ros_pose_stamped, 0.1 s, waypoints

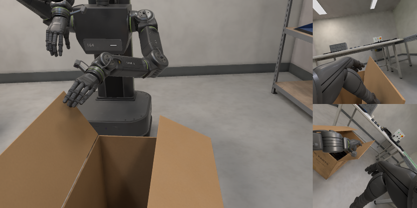R 509 -50 707, 0 0 -100, 100 0 0, 81, tips 13 -10 103, 18 89 104, 3 90 105, -11 90 102, -24 88 86. L 752 40 607, 55 -46 -69, -83 -22 -51, 81, tips 13 11 103, 18 -89 104, 3 -90 105, -11 -90 102, -24 -88 86. Camera 1493 347 957, -90 -5 -43, -5 100 -1
right_pose: {position: {x: 0.5093, y: -0.0504, z: 0.7074}, orientation: {x: -0.707, y: -0.707, z: 0.001, w: 0.000}}
right_gripper: {position: 0.0806}
right_thumb: {thumb_x: 0.0125, thumb_y: -0.0104, thumb_z: 0.1033}
right_index: {index_x: 0.0178, index_y: 0.0890, index_z: 0.1043}
right_middle: {middle_x: 0.0033, middle_y: 0.0896, middle_z: 0.1053}
right_ring: {ring_x: -0.0106, ring_y: 0.0899, ring_z: 0.1022}
right_little: {little_x: -0.0237, little_y: 0.0878, little_z: 0.0858}
left_pose: {position: {x: 0.7520, y: 0.0405, z: 0.6068}, orientation: {x: -0.677, y: 0.623, z: -0.391, w: 0.019}}
left_gripper: {position: 0.0806}
left_thumb: {thumb_x: 0.0133, thumb_y: 0.0105, thumb_z: 0.1033}
left_index: {index_x: 0.0177, index_y: -0.0891, index_z: 0.1042}
left_middle: {middle_x: 0.0033, middle_y: -0.0896, middle_z: 0.1052}
left_ring: {ring_x: -0.0105, ring_y: -0.0901, ring_z: 0.1021}
left_little: {little_x: -0.0237, little_y: -0.0879, little_z: 0.0857}

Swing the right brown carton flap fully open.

right_pose: {position: {x: 0.5087, y: -0.0494, z: 0.7078}, orientation: {x: -0.707, y: -0.707, z: 0.000, w: 0.000}}
left_pose: {position: {x: 0.7467, y: -0.0165, z: 0.5512}, orientation: {x: -0.645, y: 0.670, z: -0.367, w: 0.032}}
left_thumb: {thumb_x: 0.0138, thumb_y: 0.0111, thumb_z: 0.1033}
